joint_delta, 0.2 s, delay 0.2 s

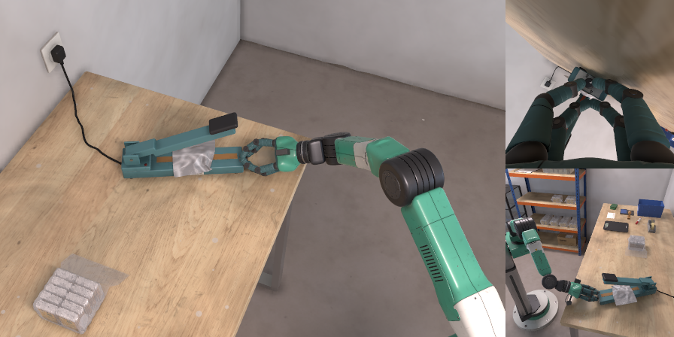R joints 90 59 75 -84 -49 -73, 253 -728 35, 76 -52 -39, 29 80 -52, 8, tips 18 -13 147, 18 12 146, -18 5 146, -18 -5 145. Torso joints 735. Camera 648 129 1214, -27 -55 -79, -91 41 2

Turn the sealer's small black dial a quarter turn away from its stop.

R499501499500500501492t500527485i500464477m500468476r500532477
